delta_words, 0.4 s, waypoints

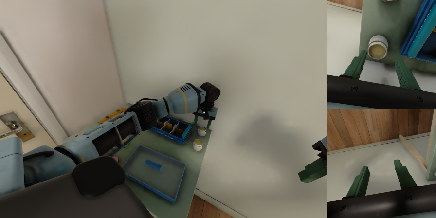R 348 259 114, 6 99 13, -89 0 46, 50. L 218 401 479, 7 99 12, -87 0 49, 58. Base. Head 41 32. Camera 802, 0 53 85, 100 0 0

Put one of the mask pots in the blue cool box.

R left 1 L right 11 near 3 tipaway 0 B500500500 E500500
